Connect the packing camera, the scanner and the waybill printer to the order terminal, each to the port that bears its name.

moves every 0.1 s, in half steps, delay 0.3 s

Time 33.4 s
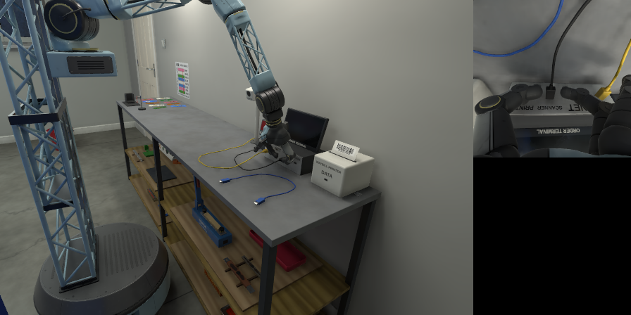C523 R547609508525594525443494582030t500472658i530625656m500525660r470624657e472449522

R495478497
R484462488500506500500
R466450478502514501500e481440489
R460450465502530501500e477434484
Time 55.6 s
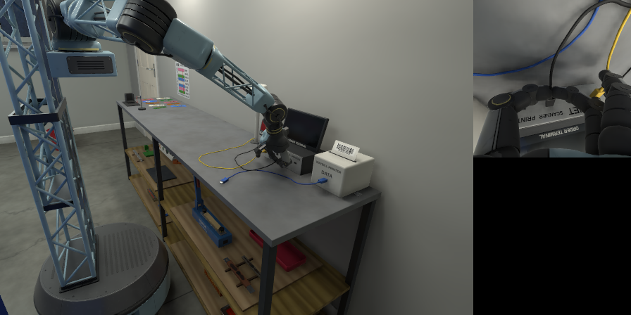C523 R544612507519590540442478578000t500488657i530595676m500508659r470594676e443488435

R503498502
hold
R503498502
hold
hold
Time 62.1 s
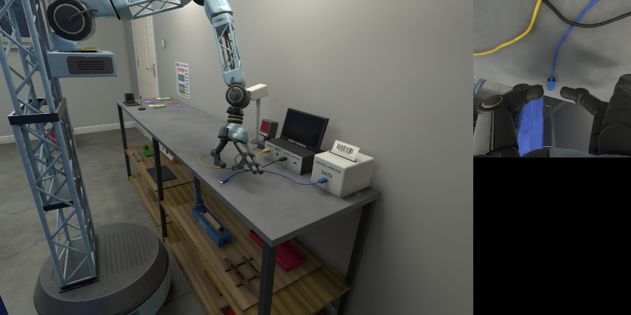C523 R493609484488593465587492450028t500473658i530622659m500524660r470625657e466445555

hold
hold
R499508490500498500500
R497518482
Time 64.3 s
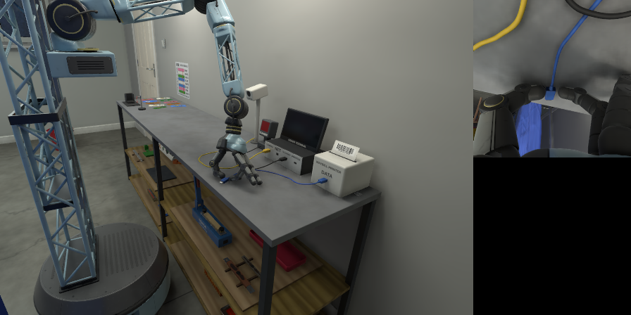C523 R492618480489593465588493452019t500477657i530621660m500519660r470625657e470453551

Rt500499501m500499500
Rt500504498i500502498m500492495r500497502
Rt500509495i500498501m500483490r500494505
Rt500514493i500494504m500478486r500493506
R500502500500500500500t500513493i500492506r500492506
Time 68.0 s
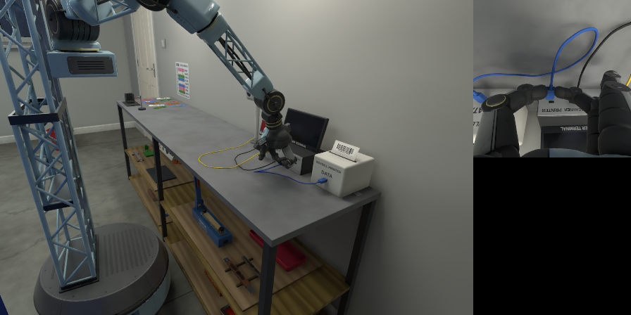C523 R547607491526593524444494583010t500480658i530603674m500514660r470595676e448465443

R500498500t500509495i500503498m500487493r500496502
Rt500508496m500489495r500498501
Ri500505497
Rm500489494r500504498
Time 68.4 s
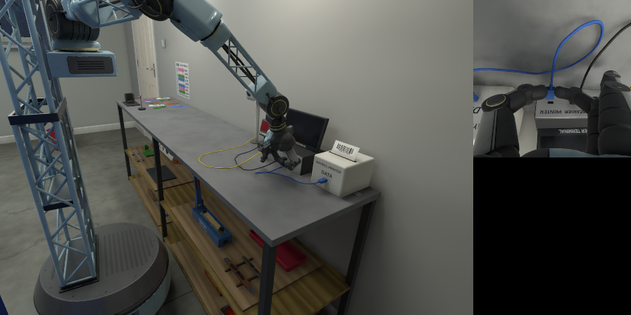C523 R549608492526593525443494582011t500480658i530602674m500514660r470593677e449467444

Ri500506496r500515493
Ri500506496r500515492
Rr500514492
Ri500506496r500514491
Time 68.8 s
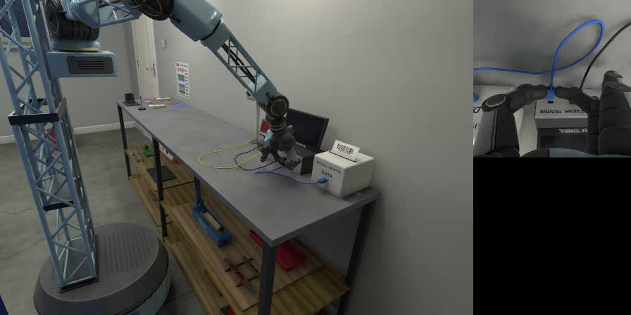C523 R549608492527593525443495582011t500480658i530605673m500514661r470597675e450467444

Ri500506496r500513491
Rr500513490
Ri500505496r500511491
Ri500505496
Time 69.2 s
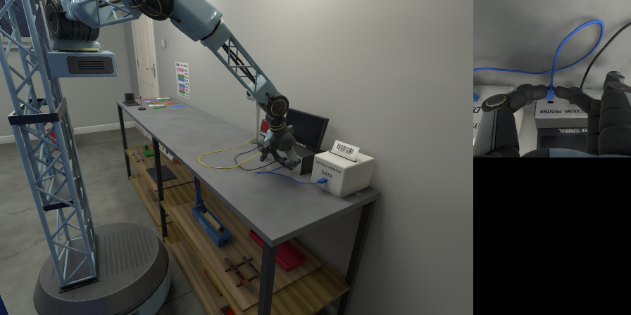C523 R549608492527593525443495582011t500480658i530608670m500514661r470615665e450467444

hold
hold
R505502507502500504500
R511506513503498506500
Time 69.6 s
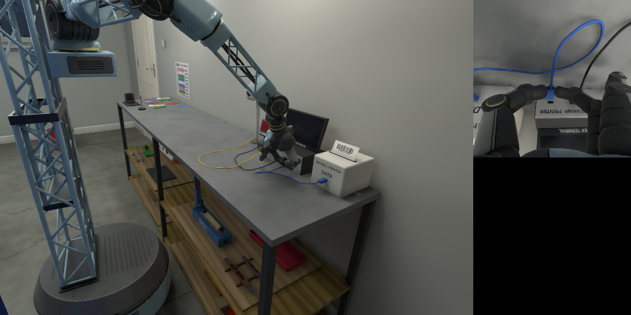C523 R549608492527593525443495582011t500480658i530610669m500514661r470626655e450467444

R514506515
R515502513
R512498511
R508500509
R508500507
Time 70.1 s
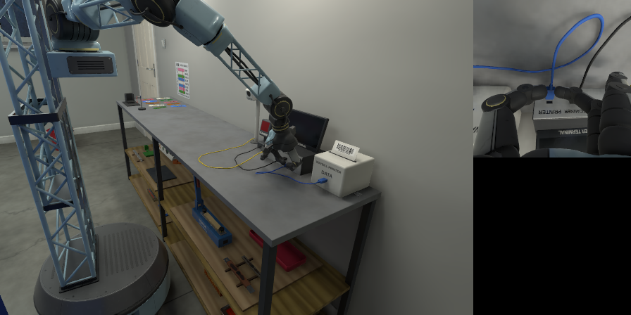C523 R551609494524594526442492581011t500480658i530610669m500514661r470626655e451471445

R507500504
R509500505
R508502507
R509500508
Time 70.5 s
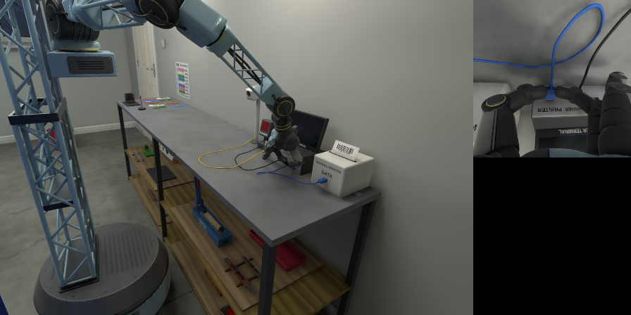C523 R553609496524594526442492581011t500480658i530610669m500514661r470626655e452472446

R511500509
R513500510
R512502511
R514500512
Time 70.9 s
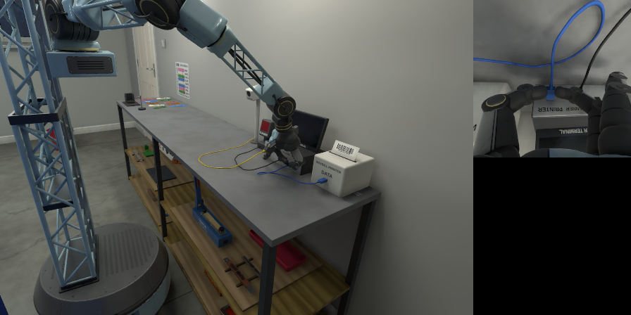C523 R554609496524594526443492581011t500480658i530610669m500514660r470626655e453473447

R515500513
hold
hold
hold
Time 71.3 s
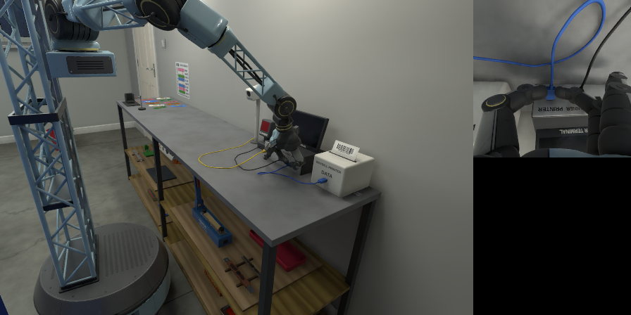C523 R554610496524594526443492581011t500480657i530610669m500514660r470626655e453473447

hold
R506500506
R502500504
R499498502
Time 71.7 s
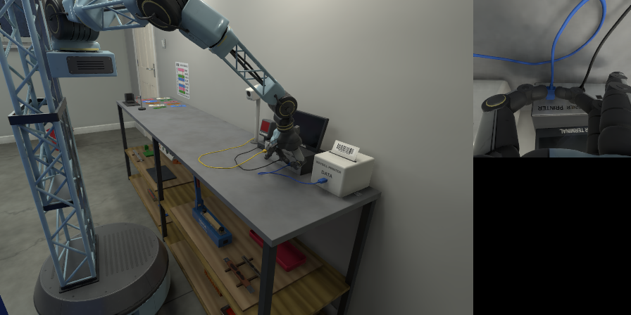C523 R555610497524594526443492581011t500480657i530610669m500514660r470626655e453473448

R497498501
R497498501
hold
R499500502502500501500
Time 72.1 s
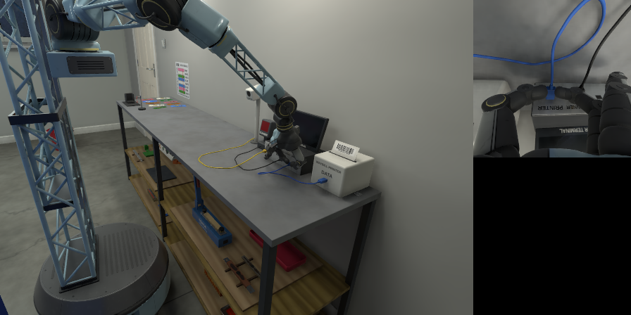C523 R555609497524593526442492581011t500480658i530610669m500514660r470626655e453473447

hold
hold
Rt500506497i500504497m500491496
R498500499t500502499i500502499m500497499
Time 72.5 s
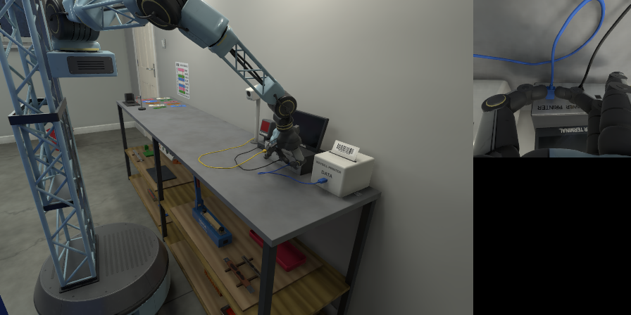C523 R554609497524593527443491581011t500480658i530610669m500514660r470626655e453473447

Rt500499500i500501500m500501500
hold
Rt500499500
Rt500499500m500501500
Rt500497500m500503500
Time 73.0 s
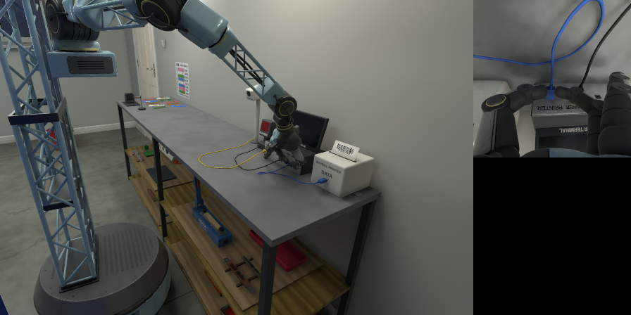C523 R554609497523593527443491581014t500478658i530611668m500516661r470626655e453473447

Rt500493499i500505496m500509499
Rt500489500i500508494m500511499r500499501
Rt500489501i500510492m500512499
Rt500493501i500508494m500508500
Rt500498500i500505496r500499501
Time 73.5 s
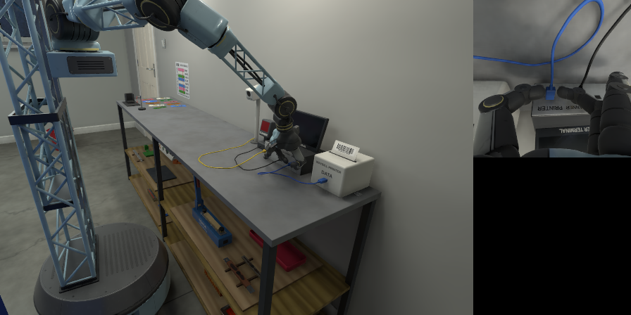C523 R554609497523593527443491581023t500474658i530611668m500521660r470626655e453473447

Ri500505496
Ri500505495
R500496500i500505495
R498488499i500505496
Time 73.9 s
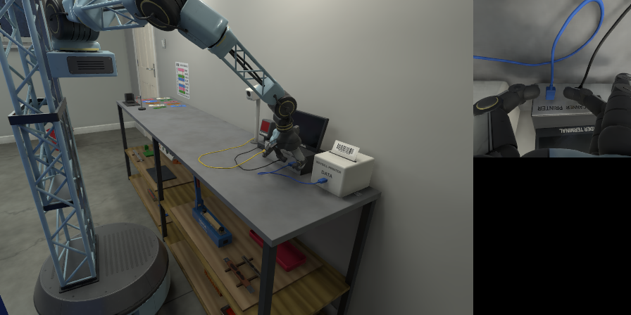C523 R554609497523593527443491581040t500467658i530619662m500530660r470625657e453473447

R493476496i500505496
R484466491499500502500
R476460486i500502498
R470456480498498503500
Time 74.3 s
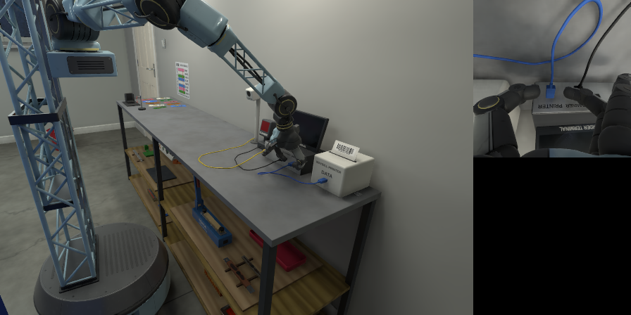C523 R554607496524593527443491581040t500467658i530623659m500530660r470625657e452471446

R461452475498498503500i500502498
R454446471497500505500e467444474
R449444468497500505500
R448446466497498505500
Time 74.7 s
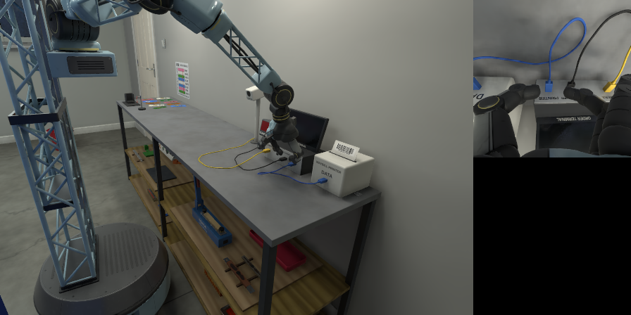C523 R547598492522594526442491581040t500467658i530622659m500530660r470625657e447461443

R452450468497498505500
R463462476
R476476486
R490488494
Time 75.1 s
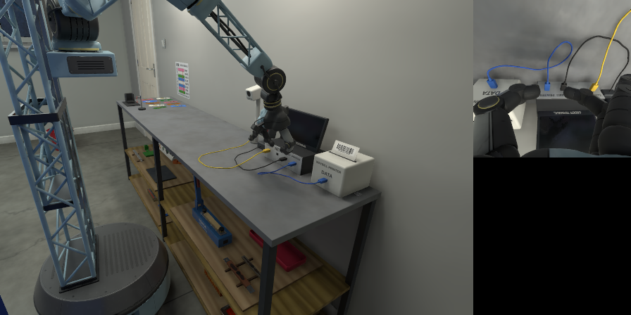C523 R537586485519595523442492581040t500467658i530622659m500530660r470625657e439448438

R498496496499500502500
R500500500
hold
hold
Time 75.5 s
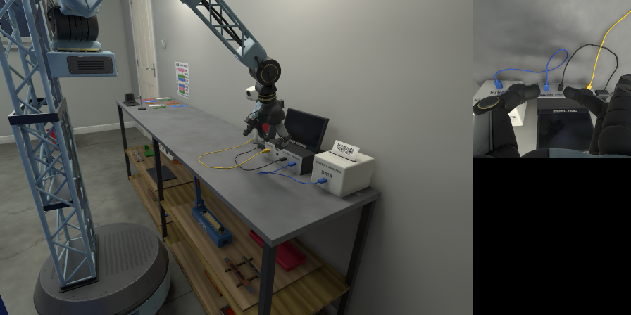C523 R533583483518596523442491581040t500467658i530622659m500530660r470625657e436444436

hold
hold
hold
hold
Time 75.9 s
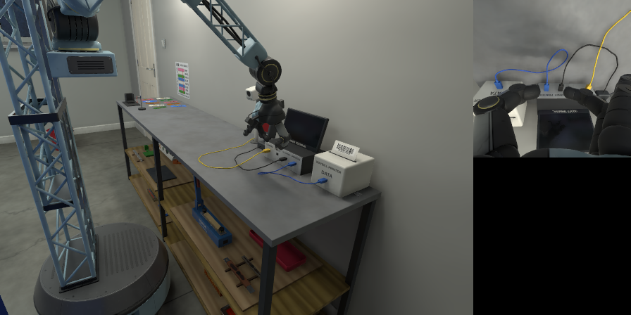C523 R533583483518596523442491581040t500467658i530622659m500530660r470625657e436444436

hold
hold
hold
hold
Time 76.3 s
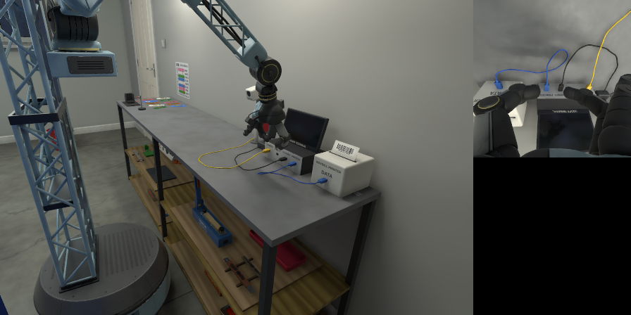C523 R533583483518596523442491581040t500467658i530622659m500530660r470625657e436444436

hold
hold
hold
hold
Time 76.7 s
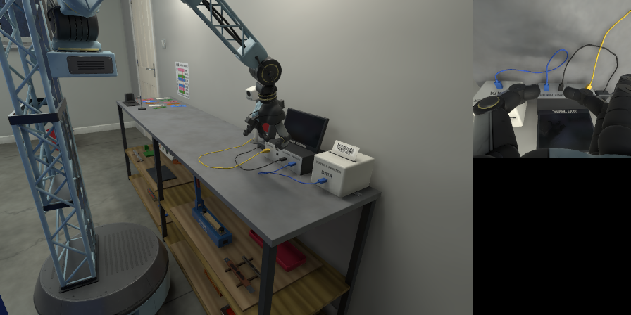C523 R533583483518596523442491581040t500467658i530622659m500530660r470625657e436444436

done
